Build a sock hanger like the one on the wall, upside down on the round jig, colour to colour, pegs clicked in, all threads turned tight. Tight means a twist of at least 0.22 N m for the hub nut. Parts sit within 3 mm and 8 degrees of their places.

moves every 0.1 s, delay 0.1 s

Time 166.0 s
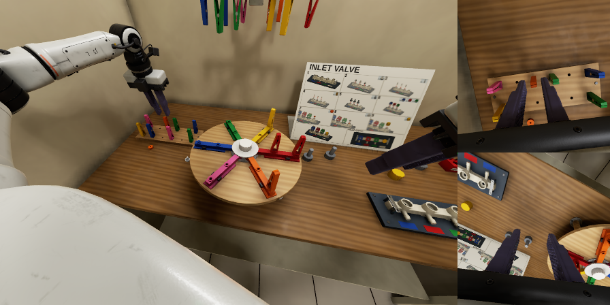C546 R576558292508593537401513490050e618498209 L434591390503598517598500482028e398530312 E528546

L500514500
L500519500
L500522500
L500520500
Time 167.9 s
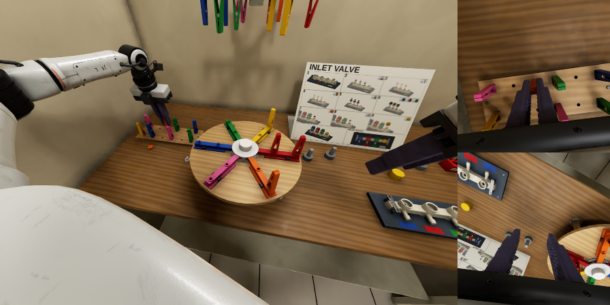C546 R576558292508593537401513490050e618498209 L434601390503598517598500482011e398533311 E528546

L504446493500499500500e502482499
L516452478500497500500e497486495
L528466461499494501500e493493492
L534480451499493501500e492497492
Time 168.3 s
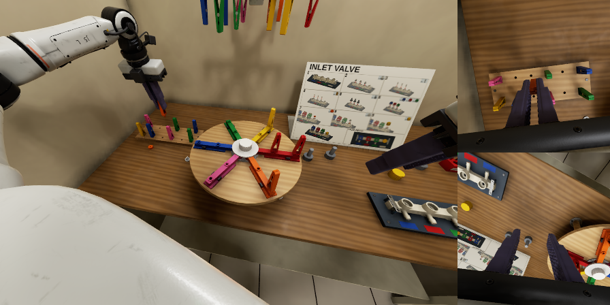C546 R576558292508593537401513490050e617498209 L437581386503598518599499484011e397527310 E528546

L537489447499492500500e494498494
L539492447499492499500e499496498
L540493447498492499500
L541494451498492500500
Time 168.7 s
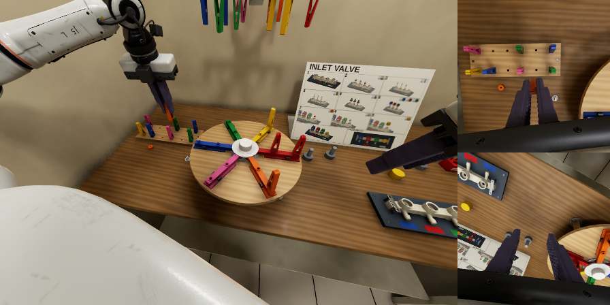C546 R576558293508593537401513490050e618498209 L453573364501598519600500496011e394525307 E528546

L541494456499492500500
L539494462499493499500
L538494466499494499500e523482512
L538495469499494499500e528479512
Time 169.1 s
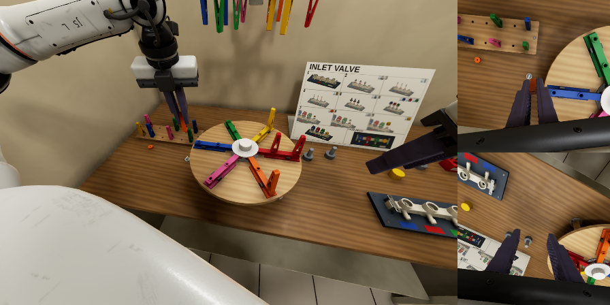C546 R576558293508593537401513490050e617498209 L470570344498598518600500508011e401520311 E528546

L540495470499494500500e533477512
L544494470499493500500
L549493470499493499500
L554492469499493499500
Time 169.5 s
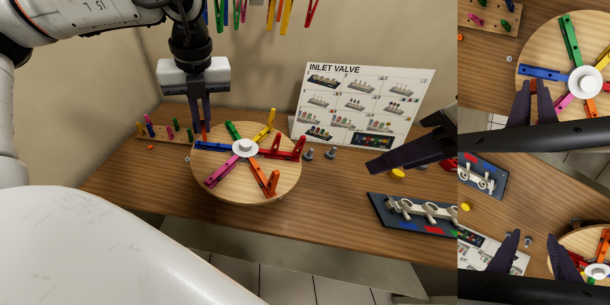C546 R576558292508593537401513490050e617498209 L488567331496598518598501518011e416510317 E528546

L557493469500492499500
L557497469500492499500e562480499
L552504472500493499500e557485495
L534514482500495499500
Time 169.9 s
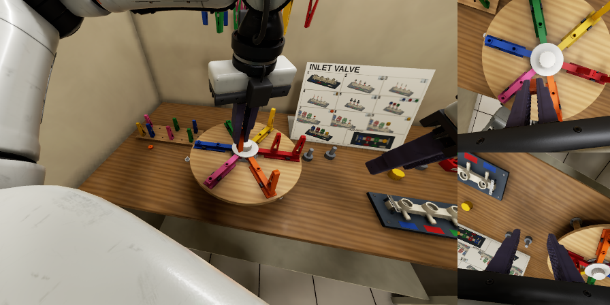C546 R576558292508593537401513490050e617498209 L513565317494598517596500529011e443500319 E528546

L515520493
L503514499
hold
hold
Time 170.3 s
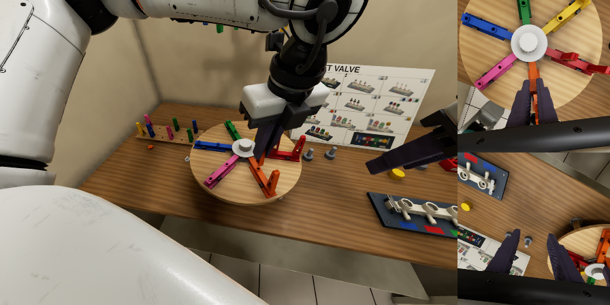C546 R576558292508593537401513490050e618498209 L522571312494598517594500533011e453500319 E528546

L500500500
L500501501
L501506501
L501511501
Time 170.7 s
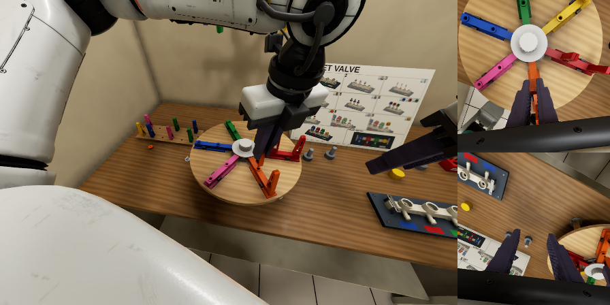C546 R576558292508593537401513490050e618498209 L522571312495598517594500533011e453500319 E528546

L500513500
L500513500
L500515501
L500516501
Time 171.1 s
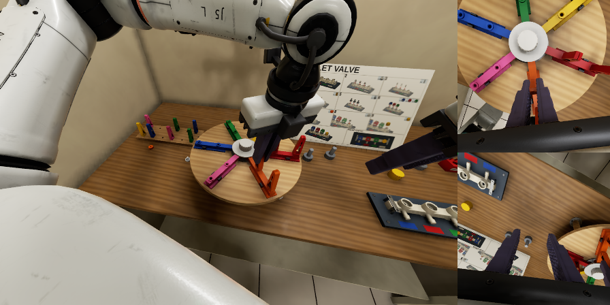C546 R576558293508593537401513490050e618498210 L522576312494598517594500533011e454502320 E528546

L500513501499500500500
L500513501
hold
hold
L500506501
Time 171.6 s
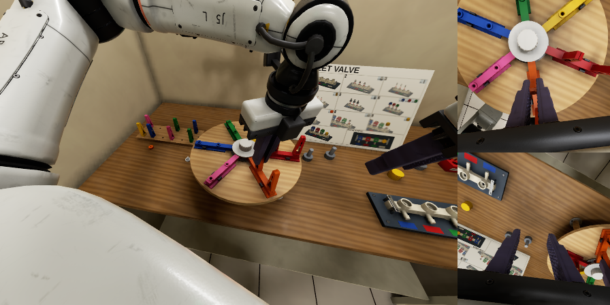C546 R576558293508593537401513490050e618498210 L522576312494598517594500533011e454503321 E528546

L500500501
L500498501
hold
hold
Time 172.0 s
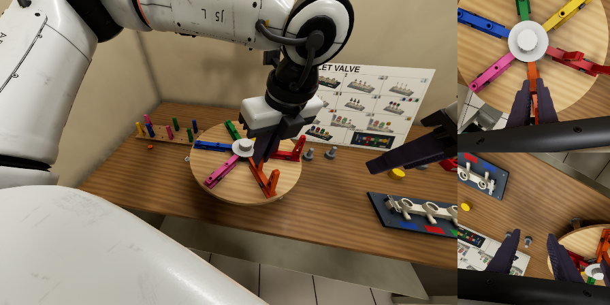C546 R576558292508593537401513490050e617498209 L522576312494599516594500533011e454503320 E528546

hold
L500498501500500500516
hold
hold
L500498500501500500500
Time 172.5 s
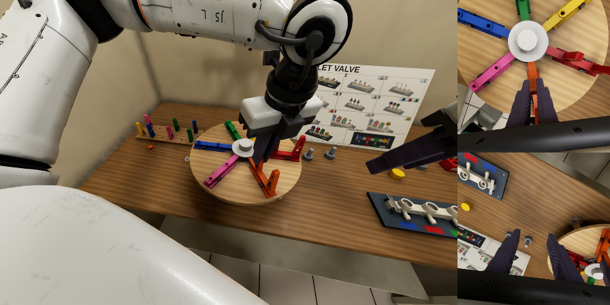C546 R576558292508593537401513490050e617498209 L522576312494599515594500533011e454503320 E528546

hold
hold
L500501500
hold
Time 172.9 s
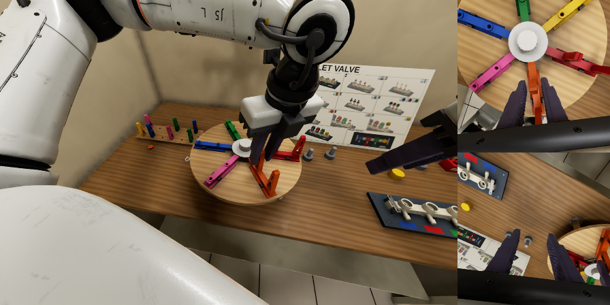C546 R576558292508593537401513490050e617498209 L522576312494599516594500533027e454503320 E528546

hold
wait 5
L500489499
L499477500
L498465501
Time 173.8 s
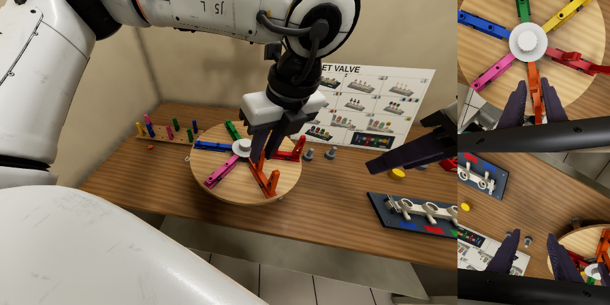C546 R576558292508593537401513490050e617498209 L522572312494599516594500533027e454502319 E528546

L494460503499501500500
L477475514498503500500
L459496525497506499500
L448510531496507499500
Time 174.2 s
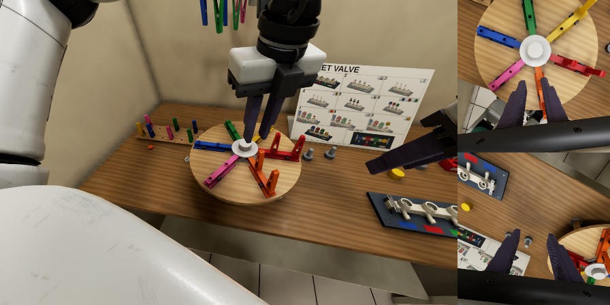C546 R576558293508593537401512490050e617498209 L515560317495599514595500530027e447498318 E528546

L445514532495507499500e440525501
L445516531495507499500e443526495
L446516532496507499500e449528492
L445516532495507500500e455527489
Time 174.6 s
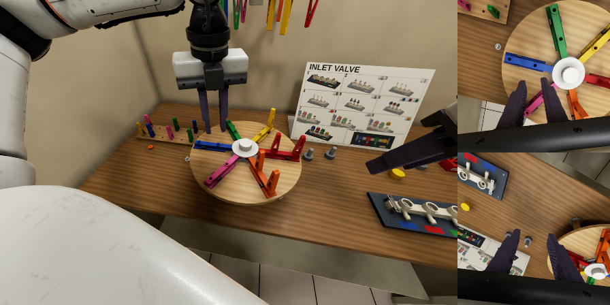C546 R576558292508593537401512490050e618498209 L491566330499600507598499519027e421509319 E528546

L445515532495507500500
L445515532496508500500
L445516532496508501500
L445516533496507501500
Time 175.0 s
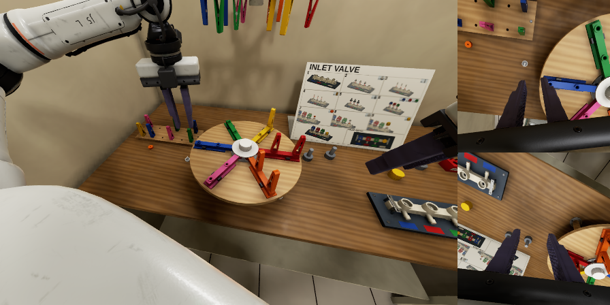C546 R576558292508593537401513490050e618498209 L466573345501600500600499508027e402522313 E528546

L446515533496507501500
L446515533496508500500
L445515533496508501500e495504496
L445515533496507501500
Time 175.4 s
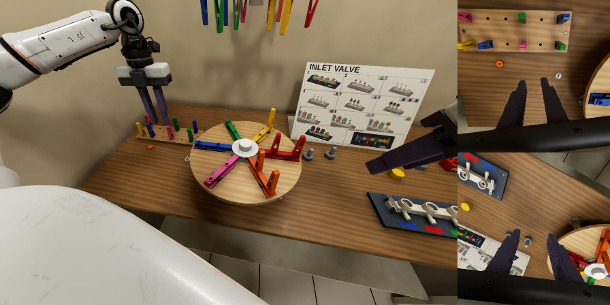C546 R576558292508593537401513490050e618498209 L442580359500600492600499497027e395529308 E528546

L446514533496507501500
L446515533496507501500
L450514531497507502500
L463513523498506502500
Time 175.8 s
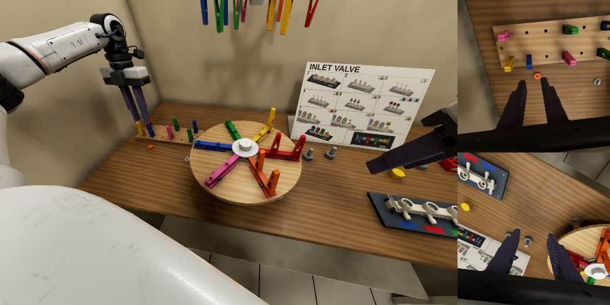C546 R576558292508593537401513490050e618498209 L417587372499599484599499487027e397529311 E528546

L479512515
L491507509501502501500
hold
hold
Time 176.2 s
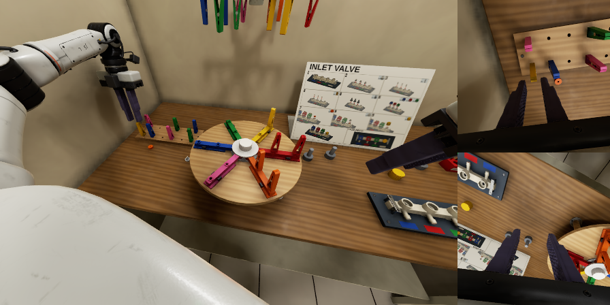C546 R576558292508593537401513490050e617498209 L409591378497598482598499482027e403530315 E528546

hold
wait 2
L501500501
hold
hold
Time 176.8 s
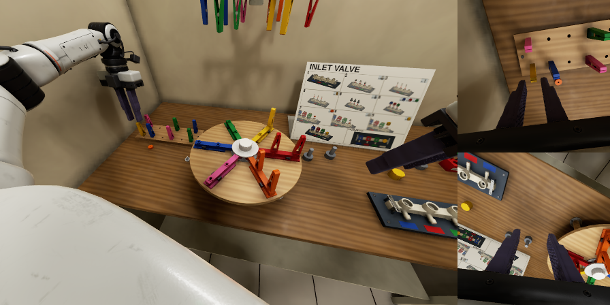C546 R576558292508593537401513490050e617498209 L409591378497598483598500482027e403530315 E528546

hold
L500507500
L500514500
L500519500
